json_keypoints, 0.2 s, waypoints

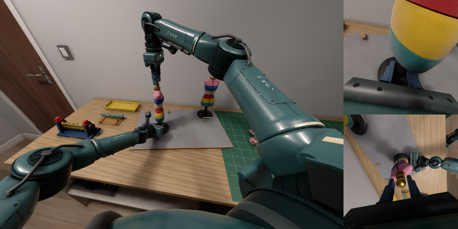R 600 -221 323, 0 0 -100, -76 65 0, 33. L 600 -219 39, 57 -67 -47, -76 -65 0, 31. Base. Head -28 38. Camera 106 -40 525, 70 -37 -61, -47 -89 0
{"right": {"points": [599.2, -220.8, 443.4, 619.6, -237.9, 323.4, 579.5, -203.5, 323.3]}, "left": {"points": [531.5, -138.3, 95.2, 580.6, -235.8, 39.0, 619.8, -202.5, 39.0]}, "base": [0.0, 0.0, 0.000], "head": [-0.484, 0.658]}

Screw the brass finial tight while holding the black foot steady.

{"right": {"points": [599.3, -221.0, 443.3, 625.3, -226.7, 323.4, 573.8, -214.9, 323.3]}, "left": {"points": [531.2, -138.6, 95.2, 584.8, -232.4, 39.1, 615.6, -206.0, 39.2]}, "base": [0.0, -0.1, 0.000]}
